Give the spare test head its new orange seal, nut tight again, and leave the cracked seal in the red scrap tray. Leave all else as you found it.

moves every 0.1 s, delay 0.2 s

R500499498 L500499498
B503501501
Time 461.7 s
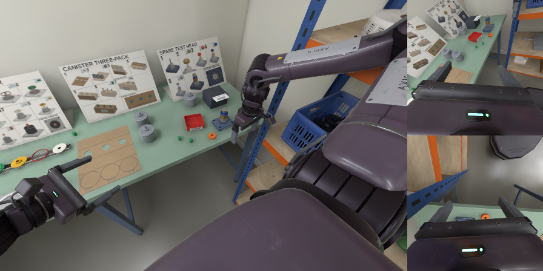C549 R540630363500600500421500439110e588523319 L428604306542545579574534441110e386583178

B509503504
B518506507
B526510511
B534513514
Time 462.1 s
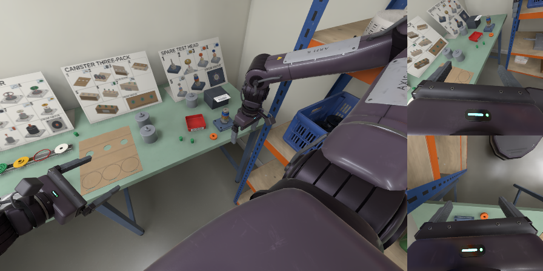C549 R540630363500600500421500439110e588523319 L427604306542545579573534441110e386583178

L497501500 B540515517
B545516519
R501499499 B548517520
B549518520
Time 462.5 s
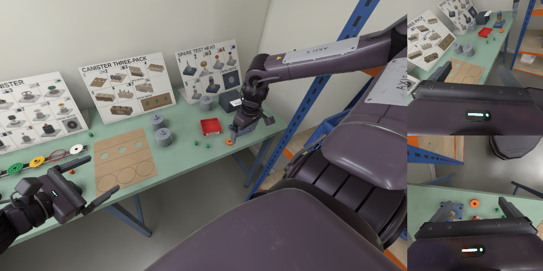C549 R540630363500600500421500439110e591523318 L427604307542545579574534441110e388584178

B549518520
B547517520
B543516519
B538514516
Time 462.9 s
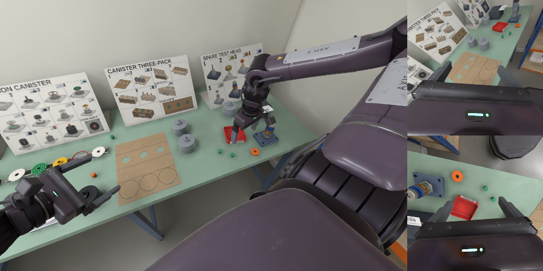C549 R540630363500600500421500439110e591523317 L428604306542545579574534441110e389583177

B532512513
B525509510
B516505507
B507502503
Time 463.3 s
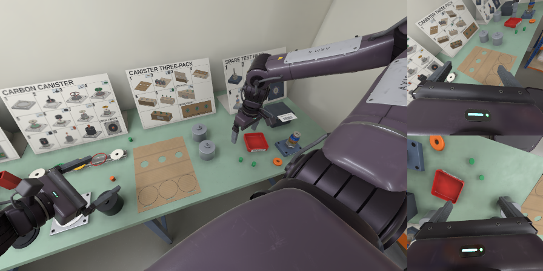C550 R541630362500600500421500439110e591523317 L428604306542545579574534441110e389583177

hold
hold
hold
hold
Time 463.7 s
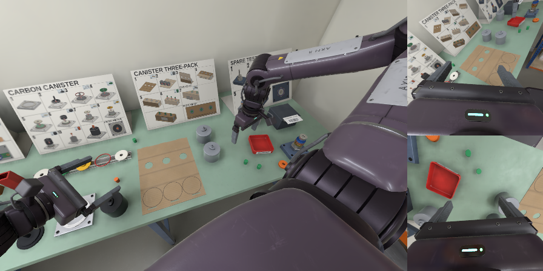C549 R541630362500600500421500439110e589523318 L428604306542545579574534441110e387583177

hold
hold
hold
hold
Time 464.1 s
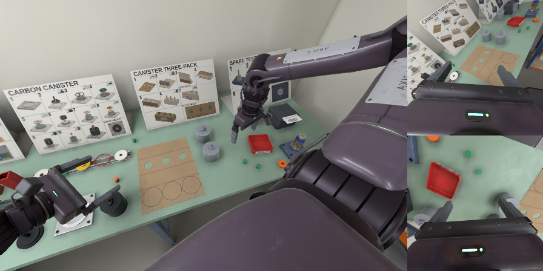C549 R541630363500600500421500439110e588523319 L428604306542545579574534441110e387584178

hold
R510494500503501500460
R521489503507504500460
R531485504512508499460
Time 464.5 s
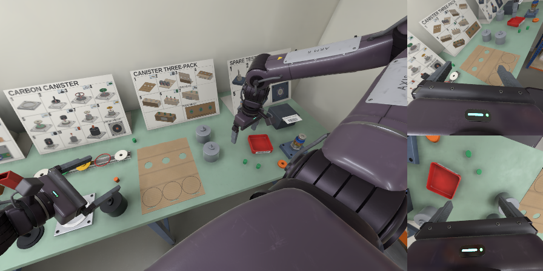C549 R541630363500600500421500439110e588523319 L428604306542545579574534441110e386583178

R540482504516512498460e510472465
R549480506518518498460e507470460
R557480507518524499500e506476460
R562486506511527501500
